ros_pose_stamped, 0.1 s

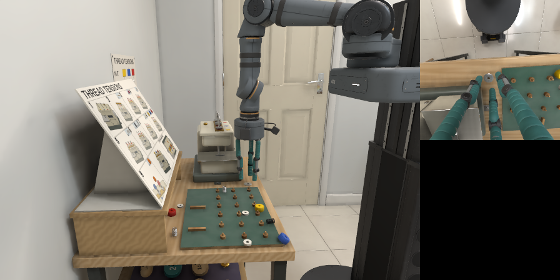R 414 -53 39, 0 1 -100, -63 78 1, 38. Base. Camera 561 832 413, -2 -96 -26, -100 2 -2
pose: {position: {x: 0.4139, y: -0.0534, z: 0.0394}, orientation: {x: -0.334, y: 0.943, z: 0.004, w: 0.000}}
gripper: {position: 0.0384}
base: {forward: 0.0000, left: 0.0000, turn_left: 0.000}

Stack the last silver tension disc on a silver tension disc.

pose: {position: {x: 0.4154, y: -0.0585, z: 0.0223}, orientation: {x: -0.334, y: 0.943, z: 0.003, w: -0.003}}
